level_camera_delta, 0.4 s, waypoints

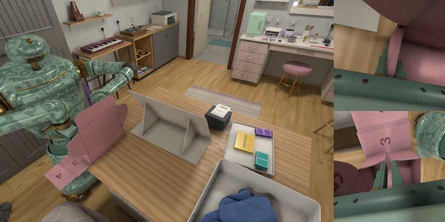R -444 620 540, -1 100 1, -86 -2 52, 10. L -290 703 715, 39 89 -24, -56 1 -83, 9. Base. Camera 727, -1 62 78, 100 2 0

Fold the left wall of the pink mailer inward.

R455501465508475490490 L507500522500500499497 B500500500
